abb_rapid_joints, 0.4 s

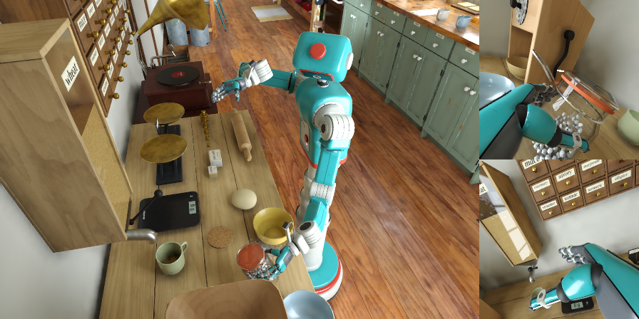R joints 103 24 -62 117 -140 81 -37, 369 60 427, 41 87 -27, 90 -43 2, 63, tips 10 -8 81, 14 69 82, 3 70 83, -8 70 80, -19 69 68. L joints 14 11 58 90 52 -46 25, 347 428 111, 92 -26 -29, -27 -96 0, 63, tips 10 9 81, 14 -72 80, 2 -73 81, -9 -72 79, -20 -68 68. Torso joints 371. Camera 446 901 890, -10 -76 -64, -98 17 -5
T_ROB_R: MoveAbsJ [103.0,23.5,-62.2,117.5,-139.8,80.5,-36.7], vmax, fine, tool0;
T_ROB_R: g_MoveTo 63.4;
T_ROB_R: Set_thumb [9.9,-7.6,81.3];
T_ROB_R: Set_index [13.9,69.4,82.1];
T_ROB_R: Set_middle [2.6,69.8,82.7];
T_ROB_R: Set_ring [-8.3,70.1,80.3];
T_ROB_R: Set_little [-18.6,68.6,67.6];
T_ROB_L: MoveAbsJ [14.0,11.1,58.4,89.7,52.4,-45.9,24.9], vmax, fine, tool0;
T_ROB_L: g_MoveTo 63.4;
T_ROB_L: Set_thumb [9.8,8.5,80.8];
T_ROB_L: Set_index [13.6,-72.5,80.2];
T_ROB_L: Set_middle [2.3,-73.3,80.8];
T_ROB_L: Set_ring [-8.7,-72.1,79.1];
T_ROB_L: Set_little [-19.7,-67.9,67.7];
Set_torso [370.9];

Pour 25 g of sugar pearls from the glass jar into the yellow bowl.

T_ROB_R: MoveAbsJ [103.0,23.6,-62.2,117.6,-139.8,80.5,-36.7], vmax, fine, tool0;
T_ROB_L: MoveAbsJ [14.3,11.1,58.4,93.2,49.7,-48.2,28.5], vmax, fine, tool0;
T_ROB_L: g_MoveTo 56.5;
T_ROB_L: Set_thumb [11.3,-29.4,78.7];
T_ROB_L: Set_index [12.0,-47.1,83.0];
T_ROB_L: Set_middle [3.9,-58.0,82.3];
T_ROB_L: Set_ring [-6.6,-62.9,81.0];
T_ROB_L: Set_little [-18.7,-65.5,68.9];
